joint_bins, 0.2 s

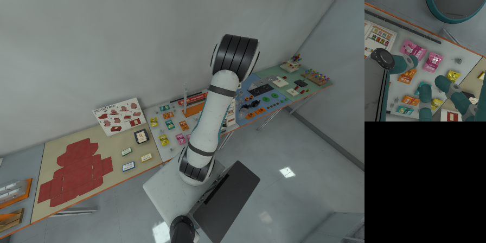R joints 68 26 131 10 27 -120, 221 -338 377, 5 8 -100, 72 68 9, 33, tips 0 -29 147, 112 -37 129, 13 18 147, -13 18 147, -112 -37 129. Torso joints 995. Base. Camera -7 135 1151, 42 -39 -82, -68 -73 0

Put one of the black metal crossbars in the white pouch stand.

128 128 128 128 128 128 42 128 131 128 128 128 128 129 129 128 127 129 128 128 128 128 128 128 130 121
